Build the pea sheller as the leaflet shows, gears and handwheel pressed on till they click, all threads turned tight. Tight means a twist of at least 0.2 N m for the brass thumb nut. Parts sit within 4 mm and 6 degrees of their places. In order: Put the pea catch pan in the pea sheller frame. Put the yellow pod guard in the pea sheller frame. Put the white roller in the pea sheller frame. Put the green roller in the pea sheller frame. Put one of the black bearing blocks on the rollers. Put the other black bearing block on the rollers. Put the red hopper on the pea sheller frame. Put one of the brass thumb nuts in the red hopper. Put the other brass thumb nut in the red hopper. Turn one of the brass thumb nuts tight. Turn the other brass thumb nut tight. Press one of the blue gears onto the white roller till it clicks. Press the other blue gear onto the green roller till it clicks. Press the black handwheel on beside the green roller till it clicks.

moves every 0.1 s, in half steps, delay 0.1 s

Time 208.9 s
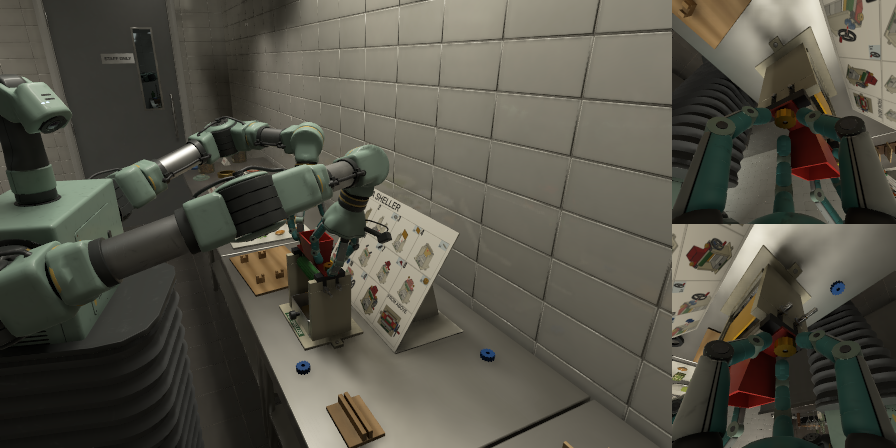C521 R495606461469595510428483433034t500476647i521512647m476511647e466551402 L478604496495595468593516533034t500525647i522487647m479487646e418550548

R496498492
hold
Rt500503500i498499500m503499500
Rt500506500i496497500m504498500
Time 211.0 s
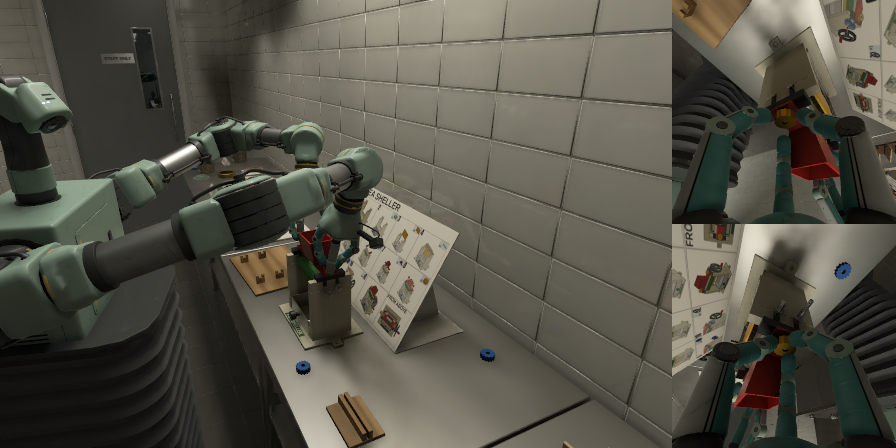C521 R495606461476595521408484465017t500483646i519504645m492512643e469550391 L478604496495595468593516533034t500525647i522487647m479487646e419550548

R493502490500570500500i465491478m514476486
R493502490500570500500i464493478m512475486
R491504496500570500500t501525485i468496480m515471483
R491502498498570499500t501525485i469498481m515469482
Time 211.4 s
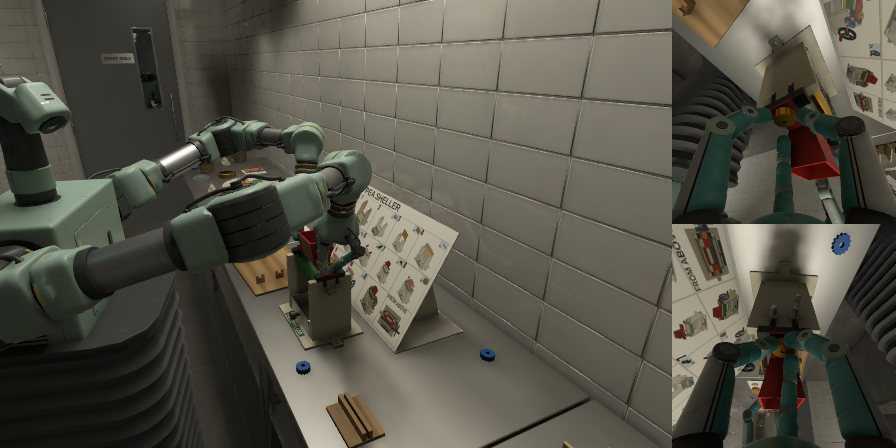C521 R495606459486595529401484505016t500485645i515499644m492515644e470549380 L478604495495595468593516533034t500525647i522487647m479487646e419550548

R490502500497570500500t501525485i469500481m514466481
R490502500497570500500t501524485i468502481m512464481
R490502500498570499500t501524485i468504481m509462481
R490502500498570499500t502526484i468506482m508460481
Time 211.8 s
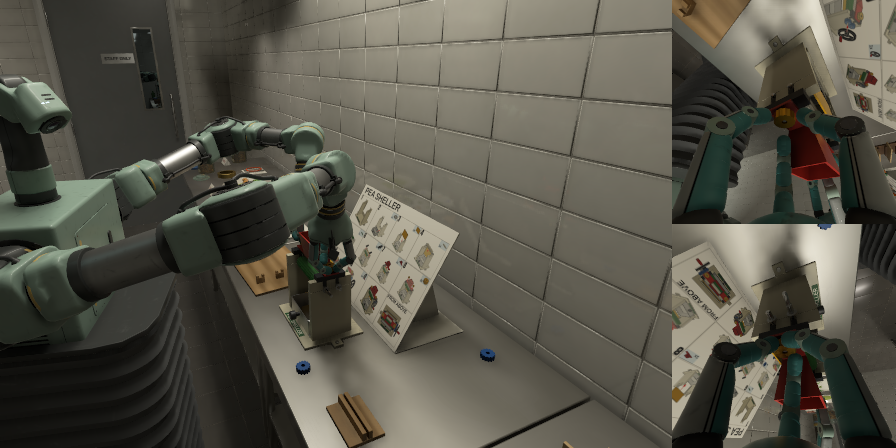C521 R495606459499595532412484544016t500486645i514496643m496518642e470547375 L478604496495595468593516533034t500525647i522487647m479487646e418550548

R490500503498562499500t502524485i469509483
R492500504500552500500t500520488i474496482m517473483e493480512
R492500507500532500500e495486514
R494498505498516499500m514472485e498492513
